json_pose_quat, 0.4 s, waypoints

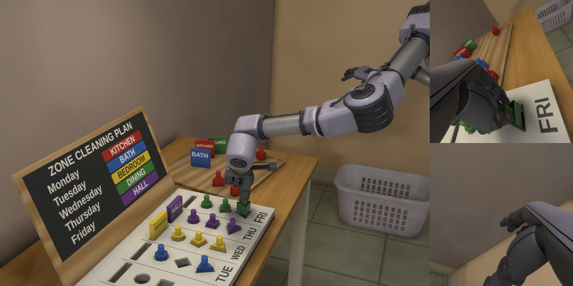R 482 -303 211, 52 -44 -74, 82 1 57, 96, tips 15 -12 123, 26 105 124, 5 106 125, -16 106 122, -40 102 103. L 354 569 85, 1 -3 -100, -65 76 -3, 8, tips 15 -33 125, 21 -56 126, 5 -55 125, -12 -43 55, -28 -40 50. Base. Camera -393 1502 745, 63 -68 -38, -73 -68 0
{"right": {"position": [0.482, -0.303, 0.211], "rotation": [0.360, 0.702, 0.612, 0.054], "gripper": 0.096, "thumb": [0.015, -0.012, 0.123], "index": [0.026, 0.105, 0.124], "middle": [0.005, 0.106, 0.125], "ring": [-0.016, 0.106, 0.122], "little": [-0.040, 0.102, 0.103]}, "left": {"position": [0.354, 0.569, 0.085], "rotation": [0.000, -0.346, 0.938, -0.018], "gripper": 0.008, "thumb": [0.015, -0.033, 0.125], "index": [0.021, -0.056, 0.126], "middle": [0.005, -0.055, 0.125], "ring": [-0.012, -0.043, 0.055], "little": [-0.028, -0.040, 0.050]}, "base": [0.000, 0.000, 0.000]}

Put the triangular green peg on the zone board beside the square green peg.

{"left": {"position": [0.354, 0.571, 0.080], "rotation": [-0.004, -0.334, 0.942, -0.019], "gripper": 0.000, "thumb": [0.017, -0.047, 0.120], "index": [0.020, -0.047, 0.123], "middle": [0.005, -0.049, 0.122], "little": [-0.028, -0.041, 0.050]}}
